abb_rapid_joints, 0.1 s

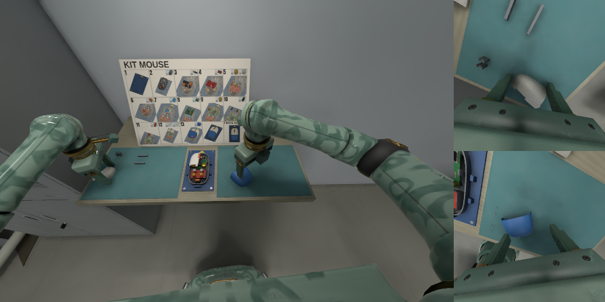R joints 70 31 -68 112 116 -131 90, 438 -117 57, 0 0 -100, 52 -85 1, 82. L joints 44 50 -29 94 104 -129 -8, 495 386 14, 0 0 -100, -97 -22 0, 70. Torso joints 279. Base. Head -6 51. Camera 166 -8 486, 63 -7 -77, -11 -99 0
T_ROB_R: MoveAbsJ [70.5,31.0,-68.3,112.4,115.8,-131.1,90.2], vmax, fine, tool0;
T_ROB_R: g_MoveTo 81.7;
T_ROB_L: MoveAbsJ [44.2,49.6,-29.1,94.0,104.2,-129.3,-8.4], vmax, fine, tool0;
T_ROB_L: g_MoveTo 70.3;
Set_torso [278.7];
Set_base [0.0,0.0,0.0];
Set_head [-6.1,50.7];

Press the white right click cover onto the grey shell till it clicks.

T_ROB_L: MoveAbsJ [44.3,49.6,-29.2,93.9,104.3,-129.4,-8.4], vmax, fine, tool0;
T_ROB_L: g_MoveTo 72.4;
Set_base [-0.1,0.1,0.0];
